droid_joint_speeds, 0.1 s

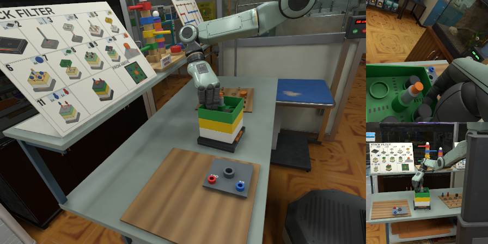R joints -21 51 32 34 -99 -114, 608 317 160, 0 0 -100, -72 70 0, 12, tips 20 34 148, 21 76 150, 9 54 76, -13 52 67. Torso joints 834. Base. Camera 316 914 494, 50 -70 -50, -85 -52 -12

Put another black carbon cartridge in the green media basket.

[0.00, 0.02, -0.06, 0.00, 0.03, -0.02, 1.00, 0.000, 0.000, 0.000, 0.000, 0.000, 0.000, 0.000, 0.000, 0.000, 0.000, 0.000, 0.000, 0.000, 0.000, 0.000, 0.00]
